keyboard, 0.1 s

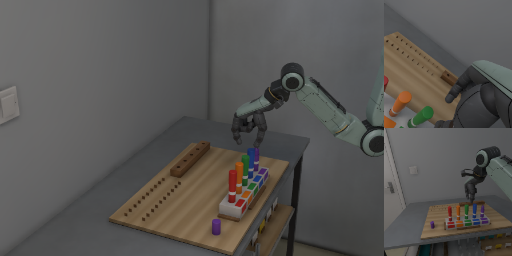R 185 694 1520, 0 100 0, -91 0 42, 23, tips 19 27 148, 20 85 150, 8 53 85, -14 48 77. Base. Camera 899, 0 39 92, 100 0 0

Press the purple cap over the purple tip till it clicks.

> a9 f2 s20 x1
